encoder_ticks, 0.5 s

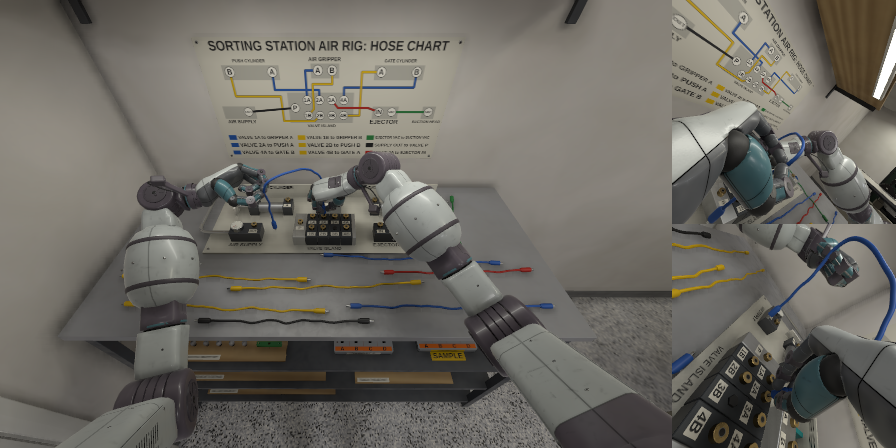R joints 49 16 -34 87 61 -68 -62, 764 35 97, 40 13 -91, 1 99 15, 1, tips 22 47 152, 34 67 154, 8 70 154. L joints 32 13 13 91 94 -88 9, 652 177 241, -33 -92 -20, -91 37 -21, 0, tips 24 -47 134, 28 -65 136, 9 -56 78. Torso joints 560. Base. Head 0 45. Camera 121 0 663, 71 0 -71, 0 -100 0
2602,2234,1663,3034,2741,1278,1340,1,22,47,152,34,67,154,8,70,154,2412,2191,2194,3083,3115,1042,2154,0,24,-47,134,28,-65,136,9,-56,78,560,0,0,2048,2047,2560

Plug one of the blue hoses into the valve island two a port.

2599,2234,1663,3032,2741,1281,1336,0,24,68,144,31,57,150,8,59,149,2413,2191,2194,3082,3116,1041,2154,0,28,-69,120,33,-43,120,9,-55,79,560,0,0,2048,2048,2559
